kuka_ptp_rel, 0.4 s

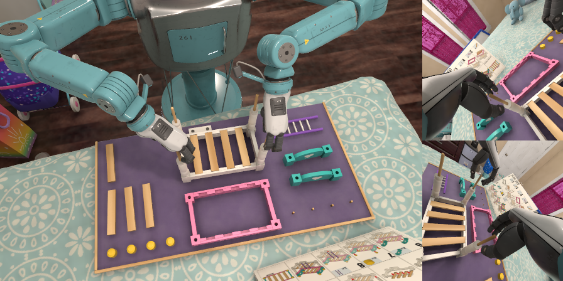R joints 129 42 -102 98 101 -53 7, 605 -119 224, 0 0 -100, 65 76 0, 33, tips 15 23 125, 24 71 125, 6 71 125. L joints 130 35 -100 106 72 -74 73, 609 117 223, 0 0 -100, -100 5 0, 33, tips 15 -23 125, 24 -71 125, 6 -71 125. Torso joints 121. Base. Camera 916 -65 876, -45 5 -89, 18 98 -3

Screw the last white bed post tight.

R: PTP_REL {A1 -7.05, A2 0.36, A3 0.50, A4 -1.75, A5 1.84, A6 3.28, A7 -12.53}
R: GRIP(31.5)
R: SET_thumb({thumb_x -0.1, thumb_y 0.9, thumb_z 0.0})
R: SET_index({index_x 0.0, index_y -0.9, index_z 1.0})
R: SET_middle({middle_x 0.0, middle_y -1.0, middle_z 0.0})
L: PTP_REL {A1 -4.16, A2 -2.84, A3 -3.41, A4 0.62, A5 -6.45, A6 -2.28, A7 12.98}
L: GRIP(31.1)
L: SET_thumb({thumb_x -0.1, thumb_y -1.0, thumb_z 0.0})
L: SET_index({index_x 0.0, index_y 0.9, index_z 1.0})
L: SET_middle({middle_x 0.0, middle_y 1.0, middle_z 0.0})
SET_torso({t1 -1.2})
